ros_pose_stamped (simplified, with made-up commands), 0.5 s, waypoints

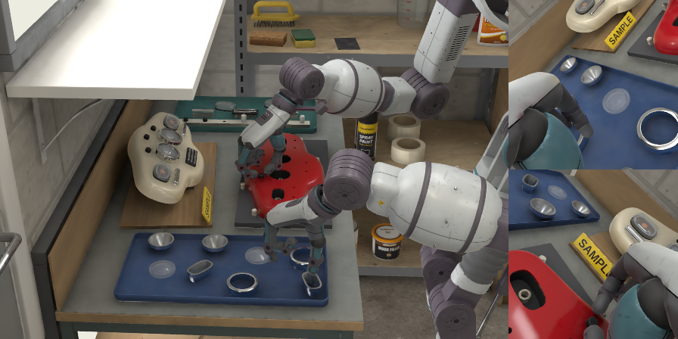R 540 19 53, 2 1 -100, 87 50 3, 6, tips 24 39 134, 26 77 135, 9 54 91. L 457 386 68, 0 0 -100, -90 43 0, 41, tips 22 -16 153, 21 -100 155, 8 -54 93. Base. Camera 451 1592 925, 6 -88 -48, -100 -6 -1
right_pose: {position: {x: 0.5399, y: 0.0195, z: 0.0533}, orientation: {x: 0.502, y: 0.865, z: 0.010, w: 0.008}}
right_gripper: {position: 0.0061}
right_thumb: {thumb_x: 0.0244, thumb_y: 0.0390, thumb_z: 0.1338}
right_index: {index_x: 0.0264, index_y: 0.0771, index_z: 0.1354}
right_middle: {middle_x: 0.0085, middle_y: 0.0539, middle_z: 0.0915}
left_pose: {position: {x: 0.4568, y: 0.3862, z: 0.0681}, orientation: {x: -0.535, y: 0.845, z: 0.002, w: 0.001}}
left_gripper: {position: 0.0412}
left_thumb: {thumb_x: 0.0215, thumb_y: -0.0155, thumb_z: 0.1535}
left_index: {index_x: 0.0215, index_y: -0.1000, index_z: 0.1547}
left_middle: {middle_x: 0.0084, middle_y: -0.0542, middle_z: 0.0934}
base: {forward: 0.0000, left: 0.0000, turn_left: 0.000}

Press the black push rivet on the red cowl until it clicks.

right_pose: {position: {x: 0.5410, y: 0.0193, z: 0.0617}, orientation: {x: 0.502, y: 0.865, z: -0.002, w: -0.001}}
right_gripper: {position: 0.0062}
right_thumb: {thumb_x: 0.0245, thumb_y: 0.0376, thumb_z: 0.1339}
right_index: {index_x: 0.0273, index_y: 0.0764, index_z: 0.1359}
right_middle: {middle_x: 0.0085, middle_y: 0.0541, middle_z: 0.0917}
left_pose: {position: {x: 0.4566, y: 0.3860, z: 0.0684}, orientation: {x: -0.535, y: 0.845, z: 0.002, w: 0.001}}
left_gripper: {position: 0.0425}
left_thumb: {thumb_x: 0.0217, thumb_y: -0.0152, thumb_z: 0.1535}
left_index: {index_x: 0.0214, index_y: -0.1001, index_z: 0.1547}
left_middle: {middle_x: 0.0084, middle_y: -0.0542, middle_z: 0.0943}
base: {forward: 0.0001, left: 0.0003, turn_left: 0.000}
